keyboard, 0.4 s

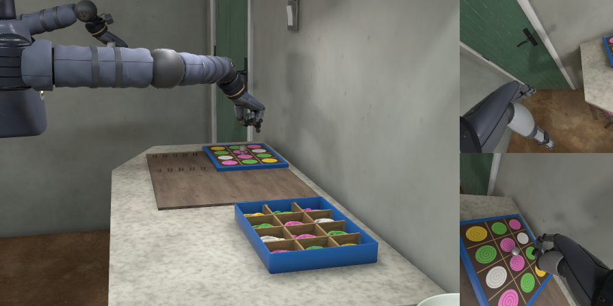R 49 338 1608, -1 100 -2, 75 2 66, 0, tips 33 78 94, 29 109 122, 5 40 64, -10 37 59, -22 37 55. L -390 171 1908, 0 100 0, -68 0 -73, 96, tips 15 12 123, 21 -106 124, 4 -106 125, -13 -107 122, -28 -104 102. Base. Camera 436, 0 24 97, 100 0 0

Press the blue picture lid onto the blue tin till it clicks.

R> a8 f23 w42 q4
